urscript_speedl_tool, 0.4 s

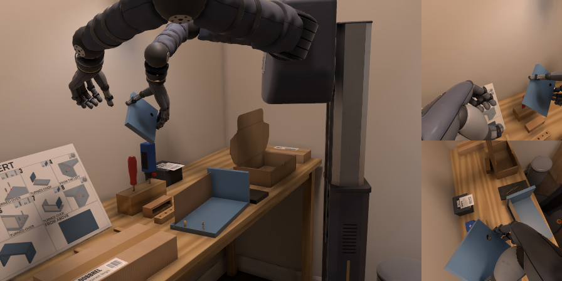R -225 211 1324, -71 65 25, 70 62 37, 96, tips 15 -14 122, 21 108 124, 5 107 126, -12 106 122, -28 100 104. L -297 139 1107, 26 86 44, 79 7 -60, 36, tips 15 -21 125, 21 -72 125, 4 -72 125, -12 -73 122, -28 -75 109. Base. Camera 569, -1 23 97, 100 4 0

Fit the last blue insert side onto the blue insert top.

speedl(in_tool([-0.075, -0.203, 0.113, 0.73, 0.41, -0.30]), a=5) # right
rq_move(13) # right
set_thumb([0.000, 0.000, 0.000]) # right
set_index([0.000, 0.000, 0.000]) # right
set_middle([0.000, 0.000, 0.000]) # right
set_ring([0.000, 0.000, 0.000]) # right
set_little([0.000, 0.000, 0.000]) # right
speedl(in_tool([0.057, -0.188, 0.074, 0.02, 0.45, -0.67]), a=5) # left
rq_move(159) # left
set_thumb([0.000, 0.000, 0.000]) # left
set_index([0.000, 0.000, 0.000]) # left
set_middle([0.000, 0.000, 0.000]) # left
set_ring([0.000, 0.000, 0.000]) # left
set_little([0.000, 0.000, 0.000]) # left
set_base([0.000, 0.000, 0.000])
